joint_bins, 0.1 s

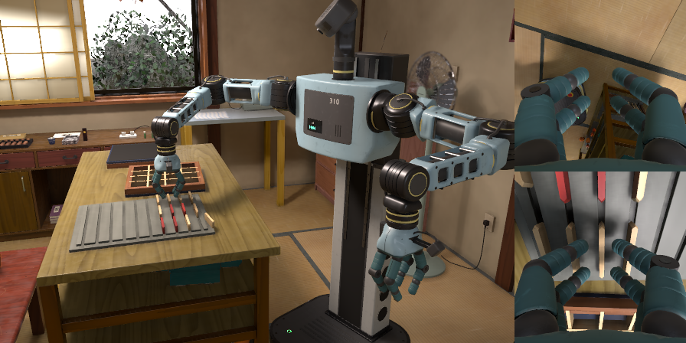R joints 95 70 -110 99 89 -74 52, 463 -372 48, 1 0 -100, 92 -40 1, 24, tips 18 -20 131, 19 20 131, -19 20 131, -19 -20 131. L joints 56 85 -60 97 -96 86 4, 424 483 89, 0 5 -100, 99 -14 0, 24, tips 19 20 131, 19 -20 131, -19 -20 130, -19 21 131. Torso joints 620. Base. Camera 1133 915 587, -60 -74 -31, -77 63 0

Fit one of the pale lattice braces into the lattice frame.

124 123 126 122 129 131 127 40 128 132 128 128 124 128 128 124 128 128 132 128 128 128 128 128 128 128 128 56 128 128 128 128 128 128 128 128 128 128 128 128 129 128 128 128
